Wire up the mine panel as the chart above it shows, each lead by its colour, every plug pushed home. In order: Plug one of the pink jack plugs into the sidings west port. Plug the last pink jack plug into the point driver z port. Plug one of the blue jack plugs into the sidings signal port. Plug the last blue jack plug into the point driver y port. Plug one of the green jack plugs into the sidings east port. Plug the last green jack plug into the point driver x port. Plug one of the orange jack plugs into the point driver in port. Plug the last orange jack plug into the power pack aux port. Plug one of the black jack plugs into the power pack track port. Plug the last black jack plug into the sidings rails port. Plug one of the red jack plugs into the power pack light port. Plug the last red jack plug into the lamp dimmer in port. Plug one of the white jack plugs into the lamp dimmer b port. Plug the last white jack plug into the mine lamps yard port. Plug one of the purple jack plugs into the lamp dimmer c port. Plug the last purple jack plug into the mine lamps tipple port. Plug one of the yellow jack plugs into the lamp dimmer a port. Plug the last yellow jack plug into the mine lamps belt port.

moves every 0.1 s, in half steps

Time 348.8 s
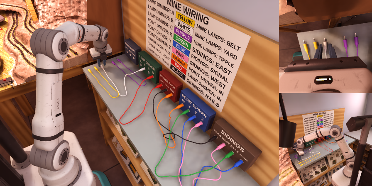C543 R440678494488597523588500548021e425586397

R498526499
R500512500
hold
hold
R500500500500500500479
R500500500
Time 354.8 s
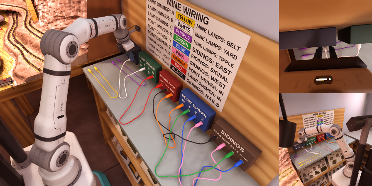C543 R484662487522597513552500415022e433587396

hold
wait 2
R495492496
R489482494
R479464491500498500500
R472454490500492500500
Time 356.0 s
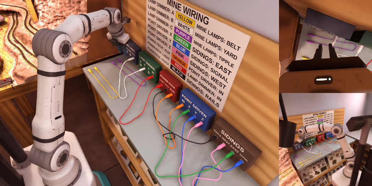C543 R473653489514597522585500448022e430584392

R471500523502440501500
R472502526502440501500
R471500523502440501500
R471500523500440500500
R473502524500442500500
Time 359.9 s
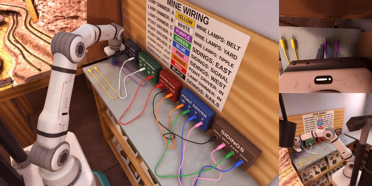C543 R457680504484597520578500562010e434596409

R500444500
R501422498500502500500
R508410486500510500500
R517418472500522500500
R529448454500540500500
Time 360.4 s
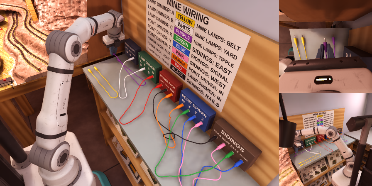C543 R458661501485597522583500556010e433591403

R539480439498552499500
R543494430498558499500
R543496430500560500500
R543496430500560500500
R543496430498560499500
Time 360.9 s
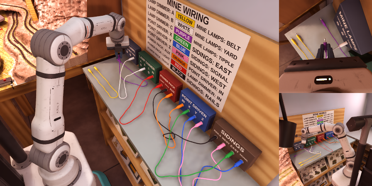C543 R469657483498596526600500507010e430582387

R542498431498558499500
R543496430498558499500
R545496431498560499500
R545496431498560499500
R542496431498560499500
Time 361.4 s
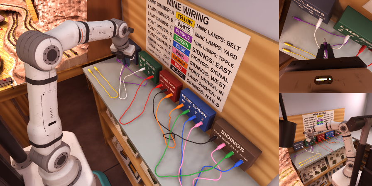C543 R481657465512597523589500454010e427578375

R543496430500560500500
R546498432500558500500
R549504439498556499500
R553518468498540499500
R554530497497522500500
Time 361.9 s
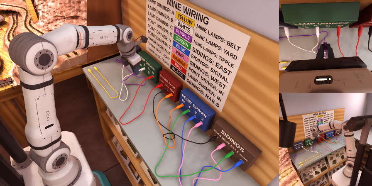C543 R494658450522596515556500417010e427577370

R541530510499510502500
R523518510
R508504503501500498500
R503500502
hold
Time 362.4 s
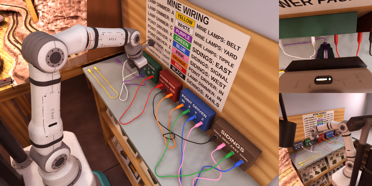C543 R500662451522597513552500415010e431578374

hold
R502500504
R508500506
R513500510
R514500508
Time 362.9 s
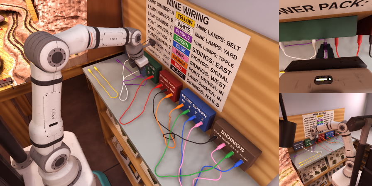C543 R501662452522597513553500415010e432579375

R515500510
R518498512
R523500516
R520502513
R517502511
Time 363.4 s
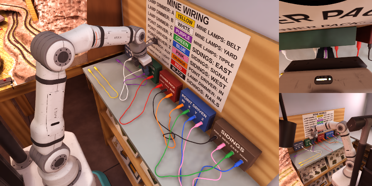C543 R505662455521597512552500415011e435581379

hold
hold
hold
hold
hold
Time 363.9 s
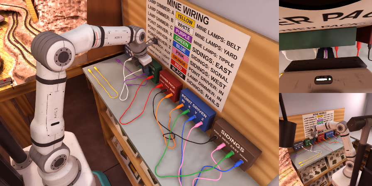C543 R505662455521597512552500415010e436581379

hold
R505502504
R497502500
R496500499
hold
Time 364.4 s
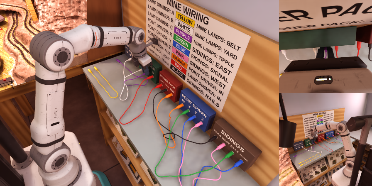C543 R505662455522597513552500415010e435580378

hold
hold
R498498499500500500500
hold
hold
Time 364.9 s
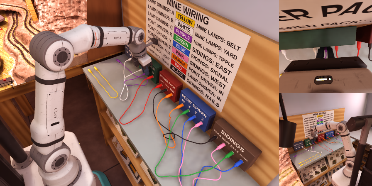C543 R505662455522597513552500415010e435580378

hold
R500500500
hold
hold
hold
R500500500500500500515
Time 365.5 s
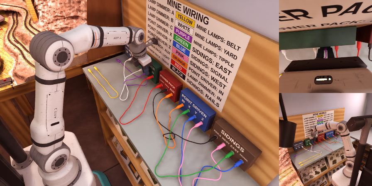C543 R505662455522597513552500415010e435580378

R500500500500500500511
hold
hold
hold
hold
R492492497
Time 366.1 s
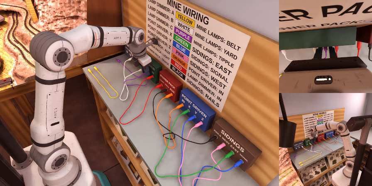C543 R505662455522597513552500415021e435580378

R488482493
R477466490500498500500
R468456495500492500500
R454464525500472497500
R444480558497454495505
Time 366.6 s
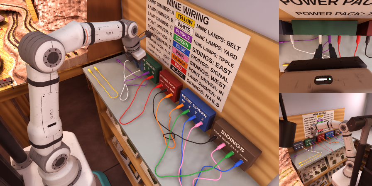C543 R496653457522596516564499423021e430578374

R442496576497444495500
R442500579498442493500
R444500580501440493500
R442500579501440493500
R444500580501442493500
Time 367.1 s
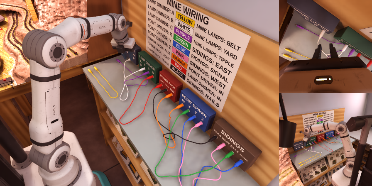C543 R481653478517595525594492466026e428580381

R442500579503442492500
R442502579505440494500
R443500578505440494500
R445500579505442494500
R446504577505444494500
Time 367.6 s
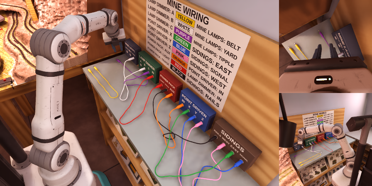C543 R465654499508593535597485519026e428584391

R456516565505452497500
R470528548504464498500
R487528526503482500500
R497522510503494500500
hold
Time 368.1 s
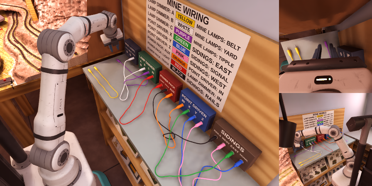C543 R460660508501593538590483540026e429588399

R500504500500500500500
hold
hold
R503510500
R504522501
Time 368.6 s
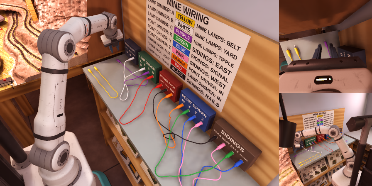C543 R460661508501593538590483539026e429588399

R508542503
R509558505
R511566506
R511564506
R509548505
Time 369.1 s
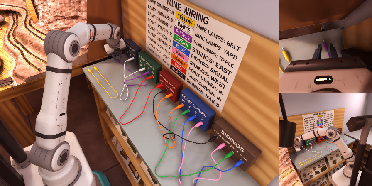C543 R463676509501593538590483539026e432592404

R506530502500500500492
R501516498
R500506500
hold
R500498500500500500482
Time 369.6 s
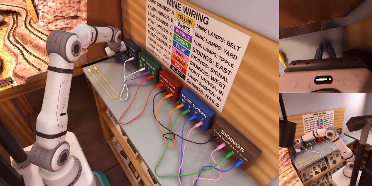C543 R463680510501593538590483540014e432593406

R500500500
hold
R500500500
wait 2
R498492499
R497482498
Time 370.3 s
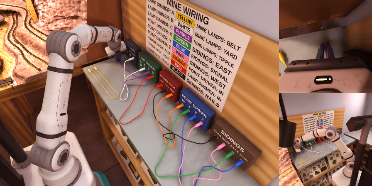C543 R463679509501593538590483540011e432593405

R492460497
R489440494500502500500
R485418490500506500500
R483410489499512502500
R488436486498530503500
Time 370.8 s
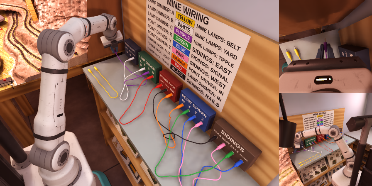C543 R460662507503593538592483535011e429588400

R497474485498548506500
R502494484498556506500
R505498484499558507500
R504500482501560506500
R505500481501560506500
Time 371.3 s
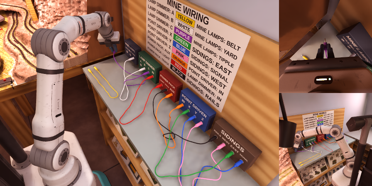C543 R460659503514593533599489487011e426586397

R505498481501558506500
R507498482502558507500
R505500484502560507500
R504500482503560505500
R505500484505560504500
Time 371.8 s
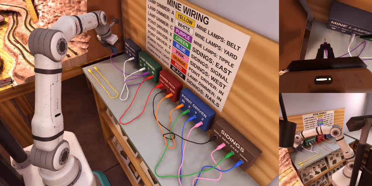C543 R462659498525594523575496434011e424586396

R510500487505556504500
R529508502505542504500
R542514518503526502500
R538512517
R521506512500504500500
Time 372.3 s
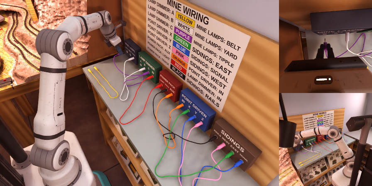C543 R469661500528594518554500416011e427589401

hold
hold
R500500500
hold
hold
R505500504
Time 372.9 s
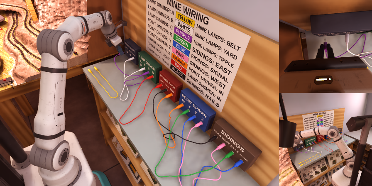C543 R470661500529594518554500416011e427589402

R511500506
R512500507
R514500508
R515500510
R517500511
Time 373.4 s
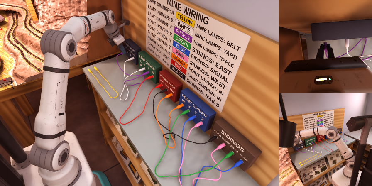C543 R473661502528594518553500416011e429591404

R520500513
R520500513
R518500512
R514500508
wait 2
R505500504
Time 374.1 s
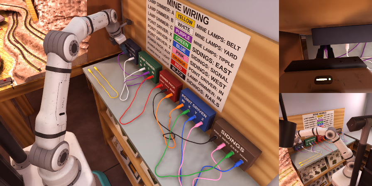C543 R475661503527595516553499415011e431593406

R500500500
R498500499
hold
hold
R498500499500500500514
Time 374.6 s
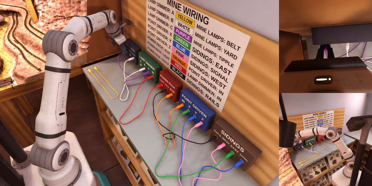C543 R475661503529594518554500416011e430592405

R498500499500500500510
hold
hold
hold
hold
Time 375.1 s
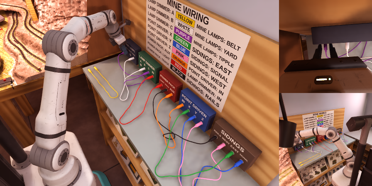C543 R475661503529594518554500416024e430592405

hold
hold
hold
R497492498
R491484495
R482468491500498500500
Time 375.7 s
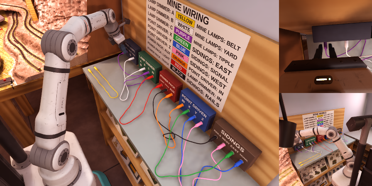C543 R474660503529594518553500416021e429591404

R473460486500494500500
R461466482499476502500
R452486483499458502500
R451500484498446503500
R452508487498442503500
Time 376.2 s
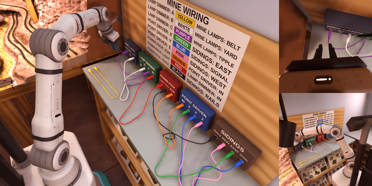C543 R462654498520595525578500437021e425586396

R452510487498440503500
R452510487498440503500
R452510487498440503500
R452512487499440502500
R452510487497440500500
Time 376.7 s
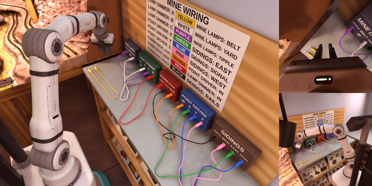C543 R449657495504595530599500487021e423583390

R452510487496442502500
R452512487496442502500
R452512487497440500500
R453510485497440500500
R456512488497444500500
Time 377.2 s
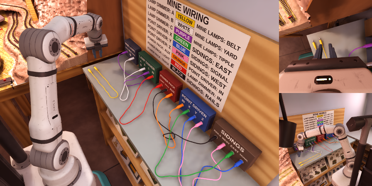C543 R437660491489596525591500540021e422582389

R465524490498456499500
R473534492498468499500
R485534496499482502500
R496524499
R500512500500500500500
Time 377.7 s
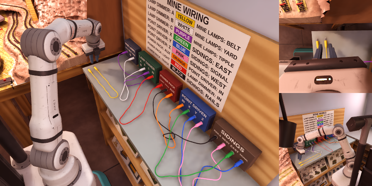C543 R432667490484597521581500558021e421583391

hold
hold
hold
R501506498
R500514500
R500526500
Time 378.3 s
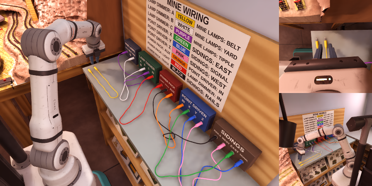C543 R432670490485597521582500558021e421583392

R500538500
R500544500
R500544500
R500532500
R500520500
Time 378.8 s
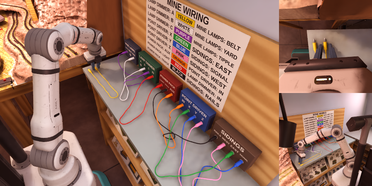C543 R432680490485597521582500558021e422585395

R500508500
hold
hold
R500498500500500500479
hold
R500500500
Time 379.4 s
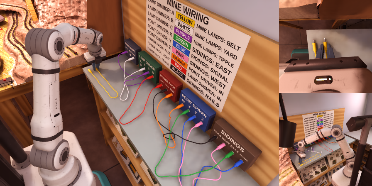C543 R432680490485597521582500558011e422585395

hold
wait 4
R500490500
R500478500
R500458500
R501442498500502500500
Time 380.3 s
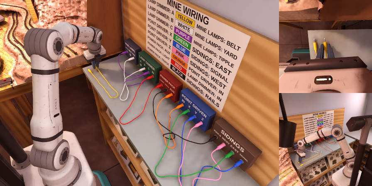C543 R432676490485597521582500558010e422584394

R515430491500514500500
R531430484500528500500
R548452475500544500500
R558476469498554499500
R563490466498558499500
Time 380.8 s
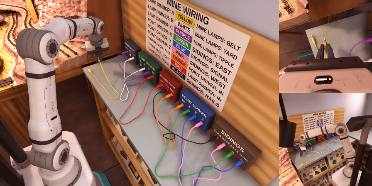C543 R441662485492597525595500531010e422580385

R563490466498560499500
R563490466500560500500
R563490466498560499500
R563490466500560497500
R563490466500560497500
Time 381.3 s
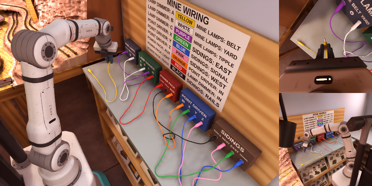C543 R458659476506597525597500476010e423578378

R564490464500558500500
R564490464500558500500
R563490466498560499500
R563492469498560499500
R568500475498554499500
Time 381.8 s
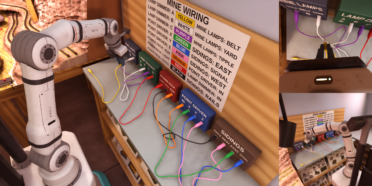C543 R475657467518597518571500429010e425578376

R571510485498546499500
R560520502498530499500
R544524512
R526518513501502498500
R514510508
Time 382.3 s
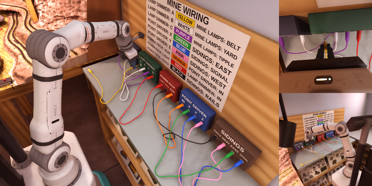C543 R489661467522597513553500415010e431581382

R505504504
hold
hold
hold
R506498502
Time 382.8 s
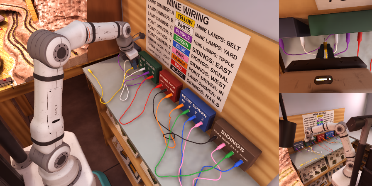C543 R490662468522597514553500415010e431581382

R511498506
R514500508
R514500508
R515500510
R520500511
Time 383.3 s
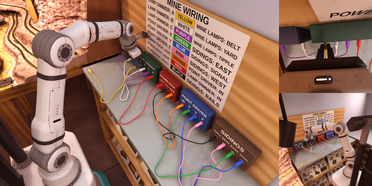C543 R493662470522597513553500415010e433582385

R521500512
R521500512
R520502511
hold
hold
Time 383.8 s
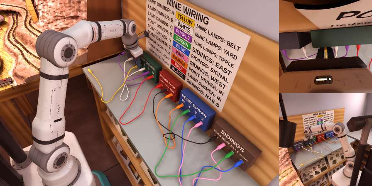C543 R495662471520597512553500415010e435584387

R506502502
R498502499
hold
R498500499
hold
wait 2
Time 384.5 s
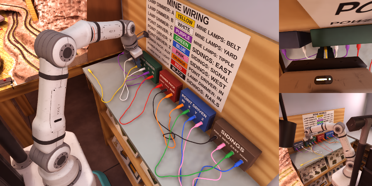C543 R495662471522597514553500415010e434583386

R498500499500500500514
R498500499500500500511
hold
hold
hold
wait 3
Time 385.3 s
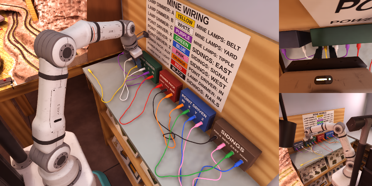C543 R494662471522597514553500415021e434583386

R495492496
R489482494
R480466489
R467458489500494500500
R444468496500474500500
